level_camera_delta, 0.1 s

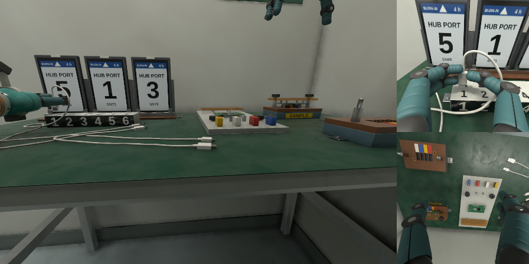R 231 -170 391, 0 100 0, -97 0 -24, 126, tips 0 -75 146, 12 74 147, -12 74 147. L -426 24 451, -10 2 99, 99 2 10, 8, tips 0 14 129, 12 -7 130, -12 -14 131. Base. Camera 102, 0 26 97, 100 0 0

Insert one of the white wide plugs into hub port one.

R500500500 L501502503500500500492t500477482i500519487m500521487
